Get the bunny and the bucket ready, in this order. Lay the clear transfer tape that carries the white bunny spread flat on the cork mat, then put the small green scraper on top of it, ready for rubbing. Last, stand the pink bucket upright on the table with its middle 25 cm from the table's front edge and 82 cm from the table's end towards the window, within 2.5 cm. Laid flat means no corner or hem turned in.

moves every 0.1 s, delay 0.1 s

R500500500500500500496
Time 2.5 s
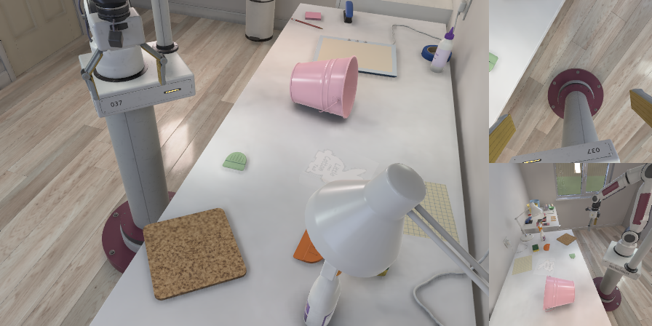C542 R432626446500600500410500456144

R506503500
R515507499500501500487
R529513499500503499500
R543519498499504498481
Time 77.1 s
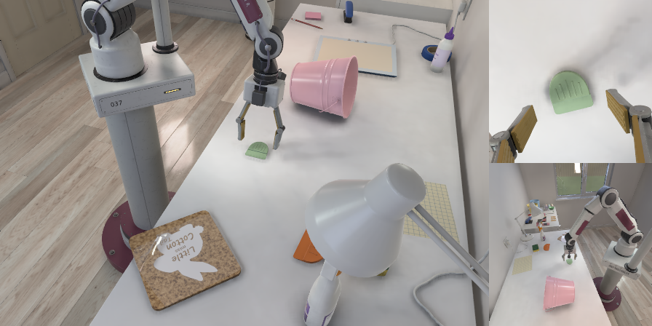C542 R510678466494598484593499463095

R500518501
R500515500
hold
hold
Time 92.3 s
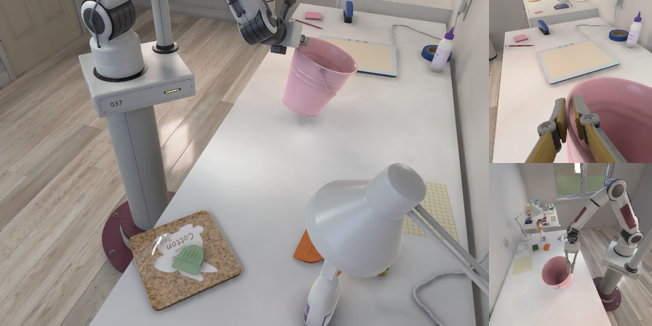C542 R541630524552545572585483450010

R482520495492497484500
R487515496493498488500
R492509498
R495505499497499496500
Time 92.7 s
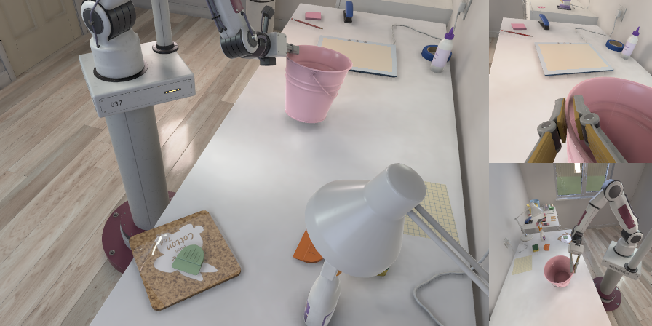C542 R535637522558541570581463455010

R498502499
hold
hold
hold
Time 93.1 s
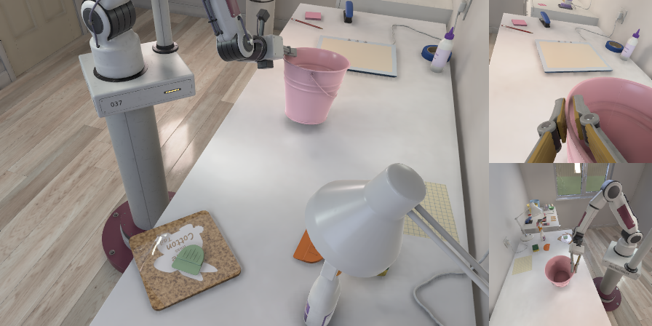C542 R533638522558541570581460456010

R499503499502500498500
R498507499504500496500
R498511498506500495500
R497513498506500495500
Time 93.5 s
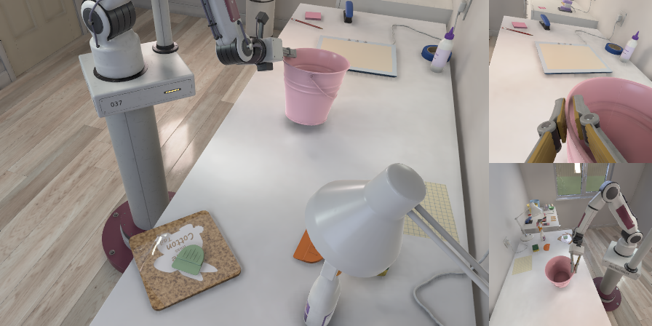C542 R533640521559538571580460456010

R498513497506500496500
R498513498
R498513498503500498500
R499511499
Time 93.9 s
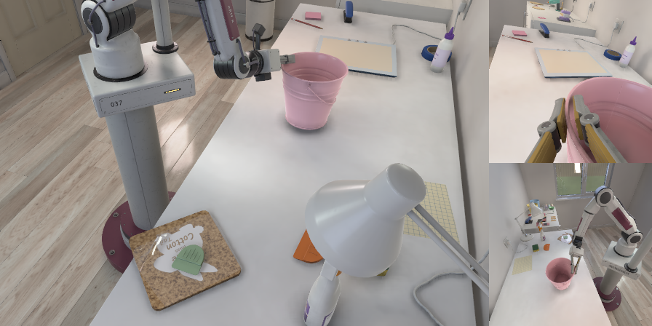C542 R532644521560531574579460453010

R500508499
R500504500
hold
hold
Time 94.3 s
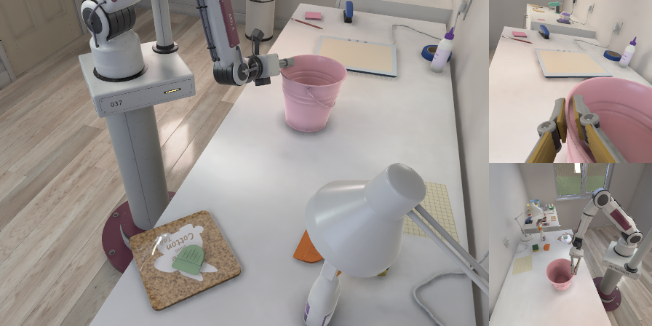C542 R532646520560530574578460452010

hold
R500500500
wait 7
R500500500500500500532
hold
hold
hold
hold
hold
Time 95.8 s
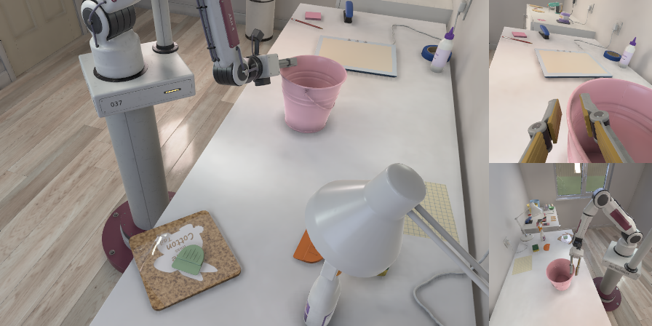C542 R532646520560530574578460452041

R500498499
R498491497
R495482494500500501500
R491471490
